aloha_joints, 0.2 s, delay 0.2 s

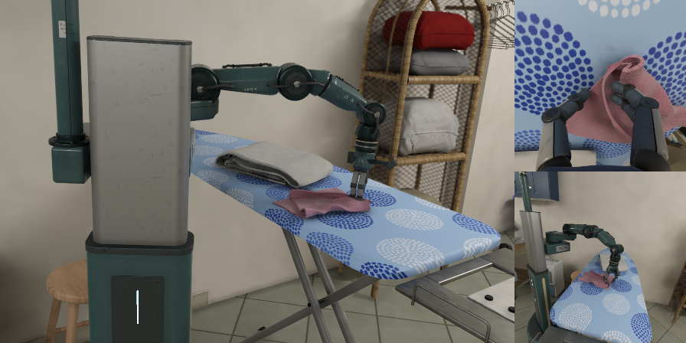R joints 50 36 77 41 -5 66 124, 165 -552 926, -8 5 -100, -88 46 9, 26, tips 0 -21 122, 10 20 123, -10 20 123. Torso joints 788. Camera -1167 -163 1385, 95 -8 -29, -6 -100 6
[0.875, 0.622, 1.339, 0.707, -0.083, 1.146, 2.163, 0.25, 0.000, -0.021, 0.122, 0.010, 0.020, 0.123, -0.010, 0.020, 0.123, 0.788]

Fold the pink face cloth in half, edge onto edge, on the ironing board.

[0.856, 0.657, 1.327, 0.735, -0.084, 1.129, 2.149, 0.13, 0.000, -0.014, 0.122, 0.010, 0.014, 0.123, -0.010, 0.012, 0.123, 0.788]
